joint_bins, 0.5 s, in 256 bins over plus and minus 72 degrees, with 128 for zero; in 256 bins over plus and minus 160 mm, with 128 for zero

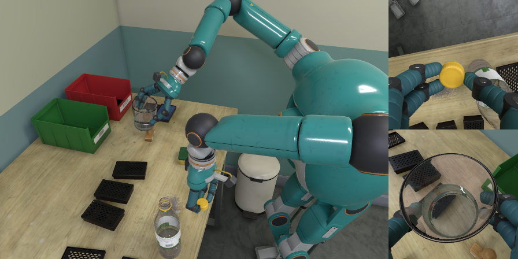R joints 131 62 -111 107 64 -39 147, 621 -95 210, 72 26 -64, 49 -84 21, 68, tips 0 -45 145, 12 40 146, -12 39 146. L joints 139 69 -124 98 -57 71 92, 491 249 162, 1 0 -100, 61 79 0, 22, tips 0 20 145, 12 -21 146, -12 -18 146. Torso joints 459. Camera 567 709 778, -10 -77 -63, -99 14 -1

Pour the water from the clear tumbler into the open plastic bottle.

145 118 134 136 138 115 120 107 128 128 128 128 128 128 128 128 128 134 148 129 114 125 151 154 15 128 128 128 128 128 128 128 128 128 127
